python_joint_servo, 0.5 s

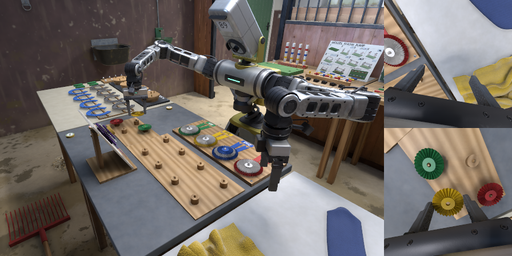R joints 120 55 -123 98 -74 80 -33, 457 -300 76, 1 0 -100, 94 -35 0, 63. L joints 120 75 -109 95 -82 99 -21, 411 430 131, 1 0 -100, 65 76 1, 95. Torso joints 312. Base. Camera 893 721 537, -54 -71 -45, -80 60 0
right.servo_j([2.093, 0.954, -2.151, 1.705, -1.297, 1.391, -0.574])
right.gripper.move(0.063)
left.servo_j([2.100, 1.306, -1.903, 1.654, -1.426, 1.734, -0.368])
left.gripper.move(0.095)
torso.move(0.312)
base.move(0.000, 0.000, 0.000)

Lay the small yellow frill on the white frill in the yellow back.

right.servo_j([2.129, 0.750, -2.090, 1.970, -1.242, 1.314, -0.144])
right.gripper.move(0.061)
